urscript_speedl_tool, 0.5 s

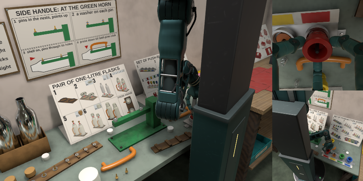R 271 578 913, 0 100 0, -100 0 -4, 48, tips 0 -33 152, 28 16 153, -28 16 152. Base. Camera 1391, -2 44 90, 100 5 0

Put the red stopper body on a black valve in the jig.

speedl(in_tool([0.000, 0.000, 0.004, 0.00, 0.00, -0.02]), a=5)
rq_move(172)
set_thumb([0.000, -0.013, 0.003])
set_index([0.016, 0.009, 0.004])
set_middle([-0.018, 0.009, 0.004])
set_base([0.000, 0.000, 0.000])
